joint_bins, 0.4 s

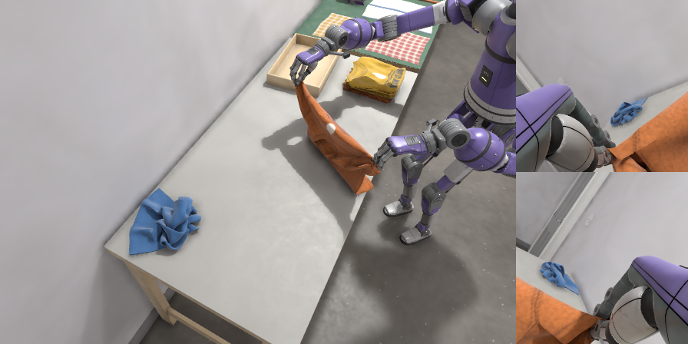R joints 67 36 -35 78 51 -36 0, 702 -208 237, 49 18 -85, 80 29 52, 0, tips 14 41 124, 22 51 126, 5 51 125, -12 47 122. L joints 41 34 -11 110 28 -54 14, 599 235 234, 51 -9 -86, -84 15 -52, 0, tips 14 -44 123, 23 -54 127, 5 -44 123, -13 -47 122. Torso joints 483. Base. Camera 1158 836 1091, -17 -60 -78, -96 28 0

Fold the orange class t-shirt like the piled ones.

135 115 120 98 138 137 109 0 128 128 128 128 128 128 128 128 128 128 128 128 132 124 121 104 131 142 119 0 128 128 128 128 128 128 128 128 128 128 128 128 128 128 128 128
